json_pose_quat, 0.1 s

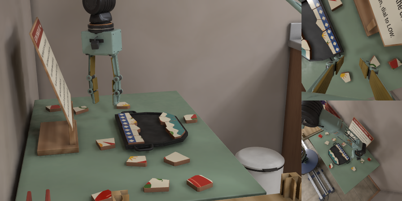R 874 71 72, -3 -1 -100, 94 34 -3, 68. Base. Camera -219 1145 539, 61 -74 -30, -77 -63 -1
{"arm": {"position": [0.874, 0.071, 0.072], "rotation": [0.009, -0.576, -0.817, 0.010], "gripper": 0.068}, "base": [0.000, 0.000, 0.000]}

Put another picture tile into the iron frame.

{"arm": {"position": [0.932, 0.084, 0.069], "rotation": [0.000, -0.414, -0.910, -0.001]}}
